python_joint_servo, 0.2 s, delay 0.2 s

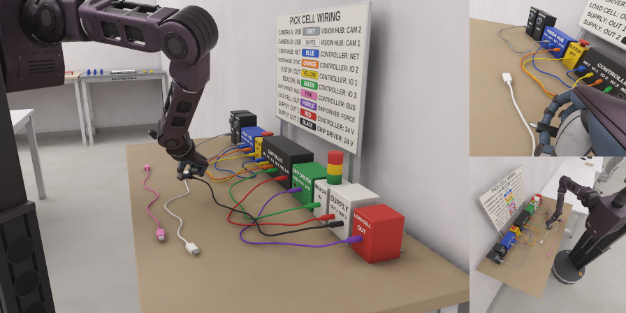R joints 0 87 -68 123 -36 -33 141, 280 -301 44, 8 32 -94, 97 -24 0, 3, tips 14 26 90, 19 45 93, 5 38 52, -9 36 47, -18 35 42. Torso joints 801. Base. Camera -519 -902 417, 83 47 -30, 49 -87 -2
arm.servo_j([0.007, 1.524, -1.195, 2.139, -0.622, -0.584, 2.455])
arm.gripper.move(0.003)
arm.move_thumb(0.014, 0.026, 0.090)
arm.move_index(0.019, 0.045, 0.093)
arm.move_middle(0.005, 0.038, 0.052)
arm.move_ring(-0.009, 0.036, 0.047)
arm.move_little(-0.018, 0.035, 0.042)
torso.move(0.801)
base.move(0.000, 0.000, 0.000)

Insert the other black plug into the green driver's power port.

arm.servo_j([0.008, 1.523, -1.196, 2.141, -0.620, -0.587, 2.451])
arm.gripper.move(0.000)
arm.move_thumb(0.015, 0.032, 0.088)
arm.move_index(0.018, 0.037, 0.088)
arm.move_little(-0.018, 0.034, 0.043)
base.move(0.003, 0.003, -0.024)
